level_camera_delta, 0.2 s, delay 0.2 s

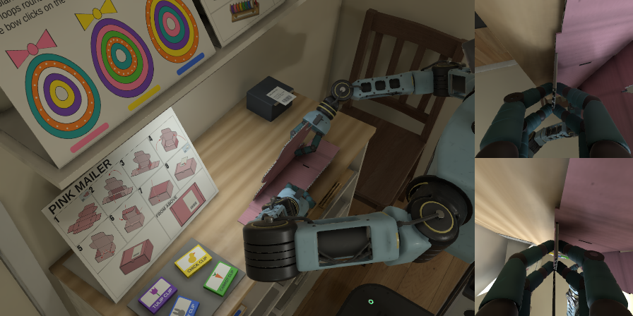R 171 1021 984, -61 56 -56, 77 27 -58, 0, tips 19 -4 130, 19 8 130, -19 7 130, -19 -5 130. L 164 1019 800, 33 61 72, -78 -25 58, 0, tips 18 6 129, 19 -6 129, -19 -7 129, -19 5 127. Base. Camera 1066, 0 73 68, 100 1 0

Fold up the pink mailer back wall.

R494499503486500483500t500528480i500459465m500461466r500539467 L486501507475500469500t500474482i500535470m500538469r500467473 B500500500
